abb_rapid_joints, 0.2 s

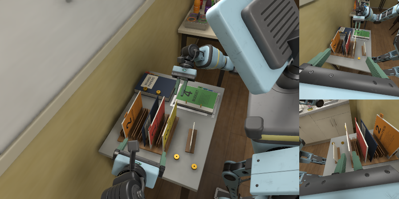R joints 47 41 -17 114 -80 81 -49, 434 -154 171, 0 87 -50, 100 0 0, 20. L joints 63 59 -10 115 -64 82 -46, 437 249 333, 16 -83 -54, -98 -6 -20, 110. Torso joints 435. Base. Camera 282 510 900, 28 -60 -75, -93 -36 -6
T_ROB_R: MoveAbsJ [47.3,40.6,-16.8,114.0,-80.4,80.8,-48.9], vmax, fine, tool0;
T_ROB_R: g_MoveTo 19.9;
T_ROB_L: MoveAbsJ [63.3,59.5,-10.1,115.3,-64.0,82.3,-46.1], vmax, fine, tool0;
T_ROB_L: g_MoveTo 110.0;
Set_torso [434.6];
Set_base [0.0,0.0,0.0];

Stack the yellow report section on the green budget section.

T_ROB_R: MoveAbsJ [47.6,40.4,-17.1,113.6,-80.6,80.8,-49.1], vmax, fine, tool0;
T_ROB_L: MoveAbsJ [63.3,59.5,-10.0,115.2,-64.0,82.3,-46.2], vmax, fine, tool0;
Set_base [-0.1,0.2,0.0];
